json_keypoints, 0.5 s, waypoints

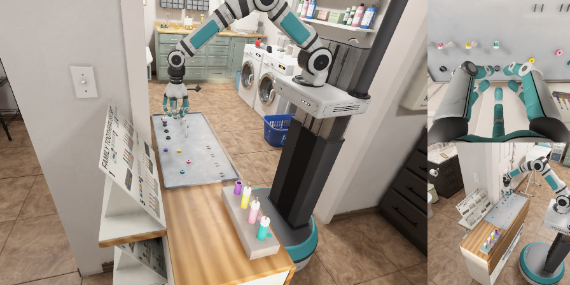R 650 -143 141, -1 1 -100, 86 51 0, 39, tips 0 -27 147, 26 -8 146, 16 22 147, -16 22 147, -25 -9 147. Base. Camera 902 851 632, -35 -77 -53, -93 37 9
{"arm": {"points": [650.7, -143.4, 260.8, 624.8, -157.8, 140.8, 675.3, -127.6, 140.7], "thumb": [0.0, -27.4, 146.6], "index": [26.1, -8.1, 146.4], "middle": [15.9, 22.2, 146.8], "ring": [-16.4, 22.2, 146.7], "little": [-25.4, -8.7, 146.6]}, "base": [0.0, 0.0, 0.000]}

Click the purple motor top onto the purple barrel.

{"arm": {"points": [674.3, -277.0, 237.0, 649.2, -292.2, 117.0, 699.8, -261.4, 117.1], "thumb": [0.0, -27.3, 146.6], "index": [26.0, -8.0, 146.4], "middle": [15.9, 22.0, 146.9], "ring": [-16.6, 22.4, 146.8], "little": [-25.2, -8.8, 146.7]}, "base": [-0.2, -0.2, 0.000]}
